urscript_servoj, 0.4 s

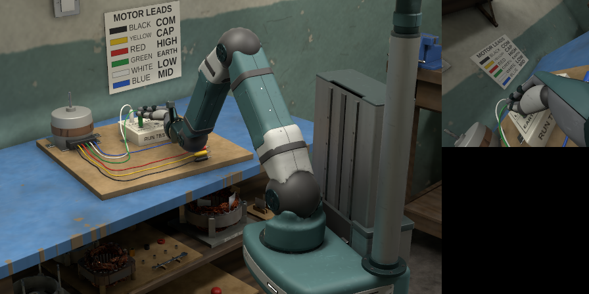R joints 81 32 116 -56 89, 203 -650 104, 72 -69 -4, -69 -73 0, 0, tips 15 42 125, 24 49 125, 7 62 125. Torso joints 478. Base. Camera 706 1190 760, -35 -86 -37, -93 38 0
servoj([1.4054, 0.5587, 2.0263, -0.9835, 1.5531])
rq_move(255)
set_thumb([0.015, 0.042, 0.125])
set_index([0.024, 0.049, 0.125])
set_middle([0.007, 0.062, 0.125])
set_torso([0.478])
set_base([0.000, 0.000, 0.0000])

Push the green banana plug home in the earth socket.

servoj([1.4051, 0.5904, 2.0211, -1.0074, 1.5531])
rq_move(254)
set_thumb([0.017, 0.061, 0.117])
set_index([0.021, 0.040, 0.122])
set_middle([0.006, 0.053, 0.122])
set_base([0.000, 0.000, 0.0001])
